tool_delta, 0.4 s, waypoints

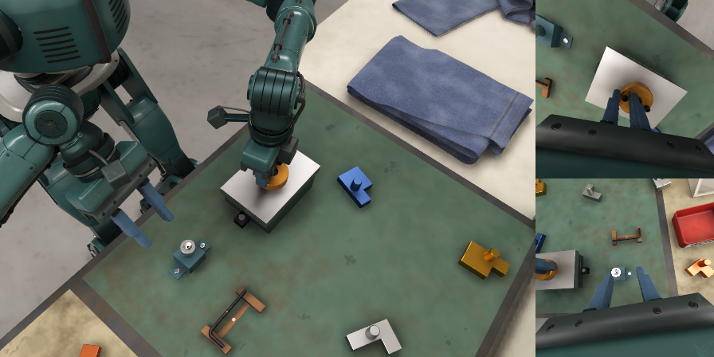R -125 593 289, 50 81 -30, -52 0 -85, 40. L 43 653 426, 1 100 -1, 41 0 91, 17. Base. Camera 746, 6 84 54, 100 -7 0

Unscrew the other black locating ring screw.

R500500500500500500500 L500500499500501612500 B500501500
